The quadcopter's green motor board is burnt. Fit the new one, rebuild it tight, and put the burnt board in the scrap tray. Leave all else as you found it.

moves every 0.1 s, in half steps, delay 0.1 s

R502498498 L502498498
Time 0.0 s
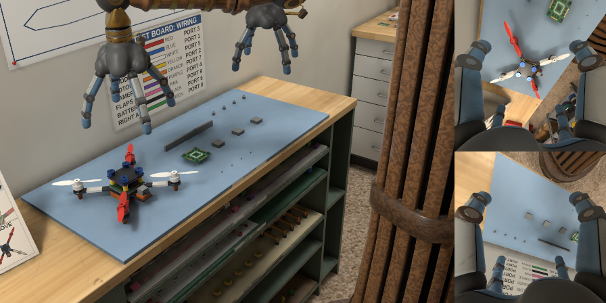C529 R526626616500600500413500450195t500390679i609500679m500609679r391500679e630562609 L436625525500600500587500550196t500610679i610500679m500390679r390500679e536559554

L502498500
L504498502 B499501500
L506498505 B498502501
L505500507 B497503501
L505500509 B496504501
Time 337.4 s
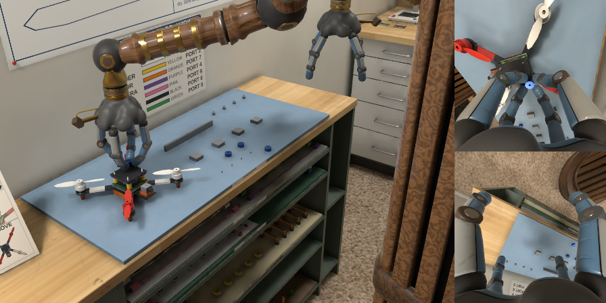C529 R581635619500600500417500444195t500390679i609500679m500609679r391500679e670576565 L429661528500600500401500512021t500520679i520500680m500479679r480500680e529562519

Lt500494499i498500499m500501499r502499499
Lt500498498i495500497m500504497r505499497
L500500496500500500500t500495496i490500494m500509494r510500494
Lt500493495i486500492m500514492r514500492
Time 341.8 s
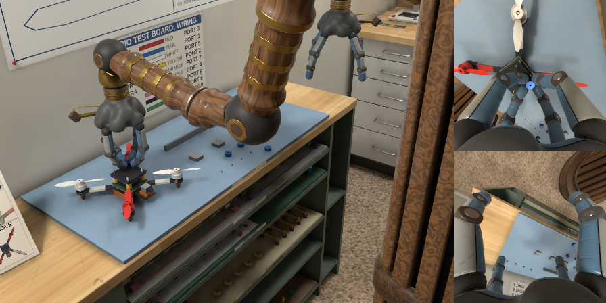C529 R581635619500600500417500444195t500390679i609500679m500609679r391500679e670576565 L429661528500600500411500546020t500518679i518499679m500479679r480501680e510603462

Lt500504500i504500500m500496500r497500499
L500498498500498500500m500498500
L500500498500466500500
L500500498500426500500i502500500r498499500
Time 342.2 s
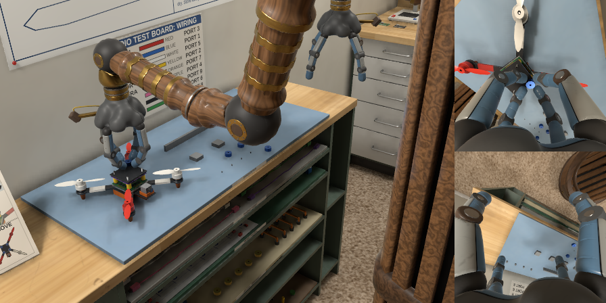C529 R581635619500600500417500444195t500390679i609500679m500609679r391500679e670576565 L429661528500600500407500536026t500522678i522499679m500476678r477501679e510603463

L500498498500406500500t500501500r499499500
L500498496500402500500i501501500e508494519
L500498498500402498500
L500498498500402498500
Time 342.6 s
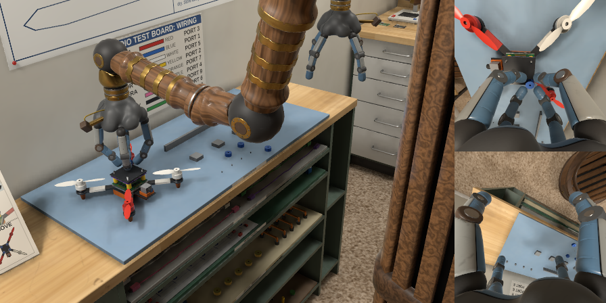C529 R581635619500600500417500444195t500390679i609500679m500609679r391500679e670576565 L429661527500600500404500473027t500523678i523500678m500477678r476500679e512602464

L500500498500402500500
L500500498500402500500
L500498498500402500500e512492525
L500498496500402500500
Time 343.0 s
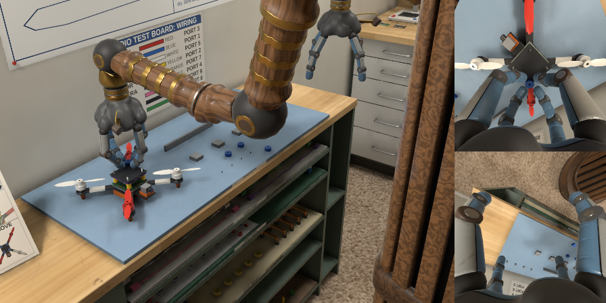C529 R581635619500600500417500444195t500390679i609500679m500609679r391500679e670576565 L429661528500600501448501415027t500523678i523500678m500477678r476500679e513602467

L502500498500402500500
L500498498498400500500
L500498498500398498500
L500500498500398498500e513488533
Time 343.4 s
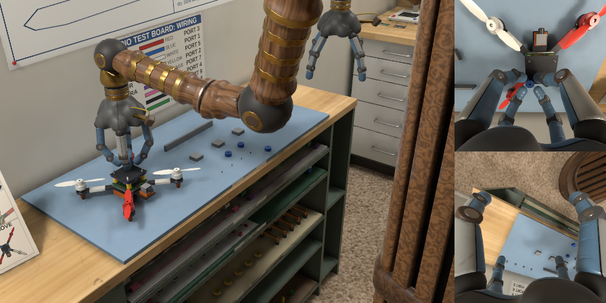C529 R581635619500600500417500444195t500390679i609500679m500609679r391500679e670576565 L429661528500600500521500402027t500523678i523500678m500477678r476500679e516600471

L500500498500398500500
L500498498498398500500
L500498496498398500500e515482538
L500498498500396500500
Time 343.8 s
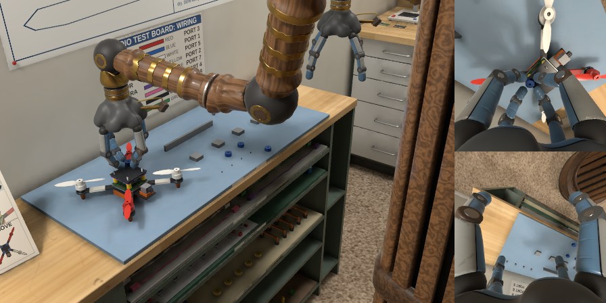C529 R581635619500600500417500444195t500390679i609500679m500609679r391500679e670576565 L429661528500600500584500446027t500523678i523500678m500477678r476500679e520599476

L500498498500394500500
L498498496500392500500e516476548
L500498498500392500500
L500498498498392500500
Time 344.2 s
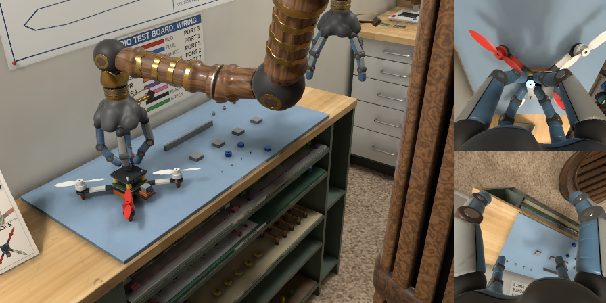C529 R581635619500600500417500444195t500390679i609500679m500609679r391500679e670576565 L429661528500600501597499524027t500523678i523500678m500477678r476500679e524594484

L500498496498392500500
L500498498500392500500e513460555
L500498498500392500500
L500498498498392500500
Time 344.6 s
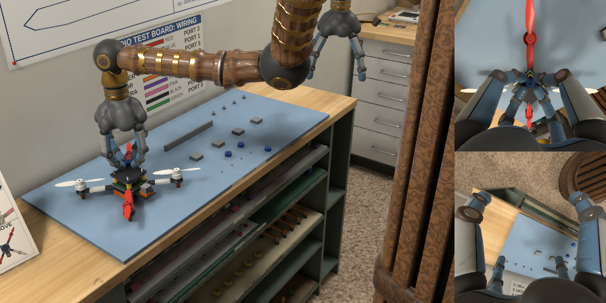C529 R581635619500600500417500444195t500390679i609500679m500609679r391500679e670576565 L429661528501600501539499592027t500523678i523500678m500477678r476500679e529585498

L498498496498392500500
L498498498498394500500
L500498498498394500500
L500498498498392500500
